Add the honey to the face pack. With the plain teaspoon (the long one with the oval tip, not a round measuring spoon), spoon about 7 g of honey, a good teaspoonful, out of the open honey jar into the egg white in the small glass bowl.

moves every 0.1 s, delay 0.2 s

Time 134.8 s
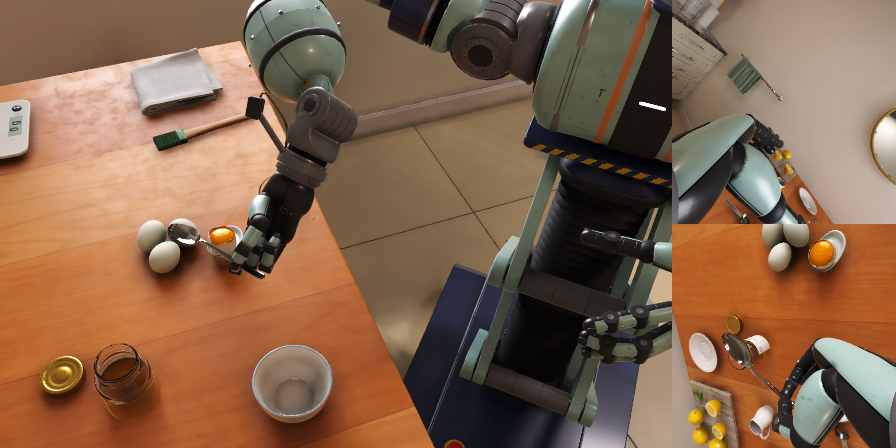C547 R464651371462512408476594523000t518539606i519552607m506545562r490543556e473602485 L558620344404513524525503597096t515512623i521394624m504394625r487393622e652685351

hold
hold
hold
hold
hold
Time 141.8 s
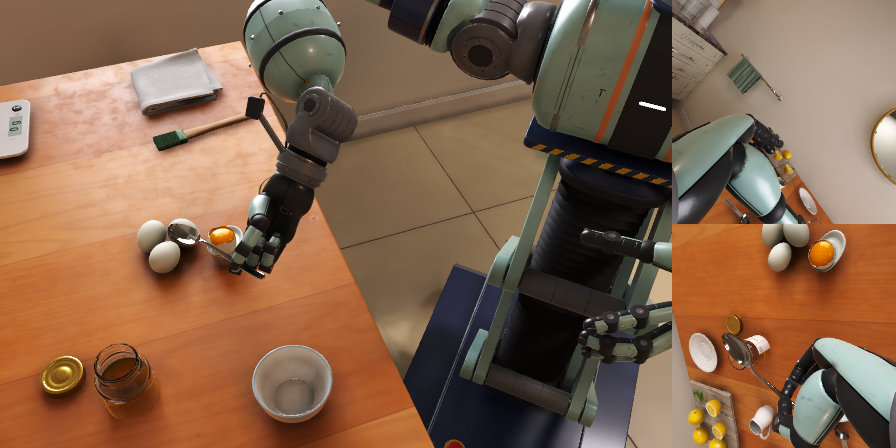C547 R464651371462512408476594523000t518539606i519552607m506545562r490543556e473602485 L558620344404513524525503597096t515512623i521394624m504394625r487393622e652685351

hold
hold
hold
hold
hold
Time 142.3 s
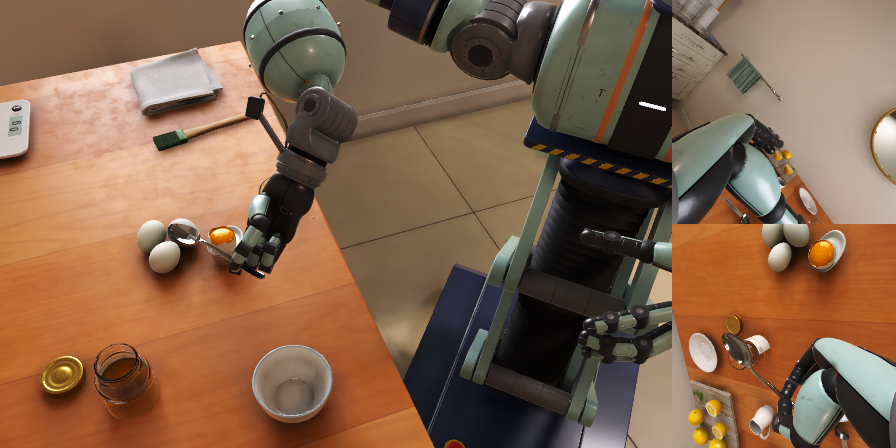C547 R464651371462512408476594523000t518539606i519552607m506545562r490543556e473602485 L558620344404513524525503597096t515512623i521394624m504394625r487393622e652685351

hold
hold
hold
hold
hold
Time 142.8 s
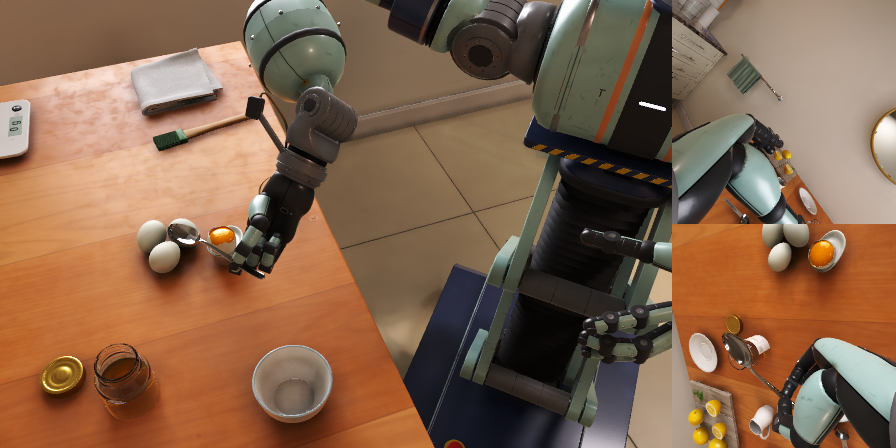C547 R464651371462512408476594523000t518539606i519552607m506545562r490543556e473602485 L558620344404513524525503597096t515512623i521394624m504394625r487393622e652685351

hold
hold
hold
hold
hold
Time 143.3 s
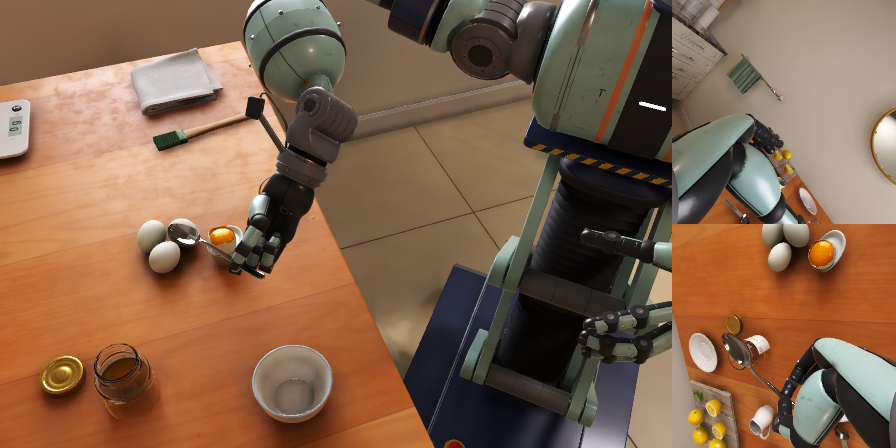C547 R464651371462512408476594523000t518539606i519552607m506545562r490543556e473602485 L558620344404513524525503597096t515512623i521394624m504394625r487393622e652685351

hold
hold
hold
hold
hold
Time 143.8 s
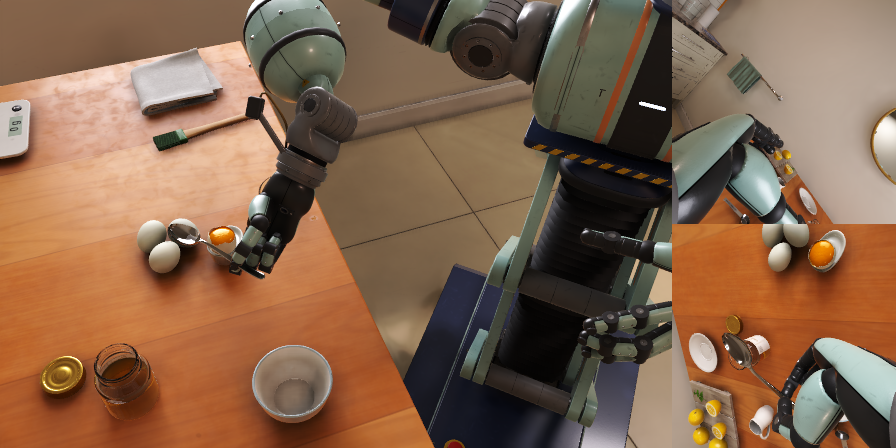C547 R464651371462512408476594523000t518539606i519552607m506545562r490543556e473602485 L558620344404513524525503597096t515512623i521394624m504394625r487393622e652685351

hold
hold
hold
hold
hold
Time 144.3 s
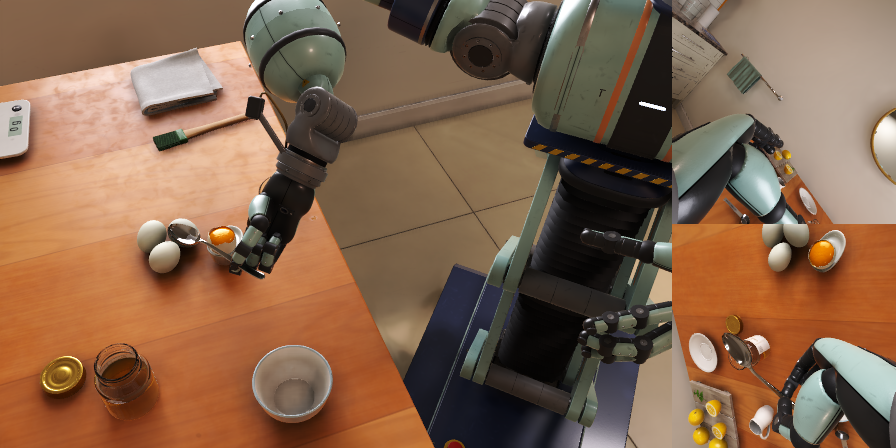C547 R464651371462512408476594523000t518539606i519552607m506545562r490543556e473602485 L558620344404513524525503597096t515512623i521394624m504394625r487393622e652685351

hold
hold
hold
hold
hold
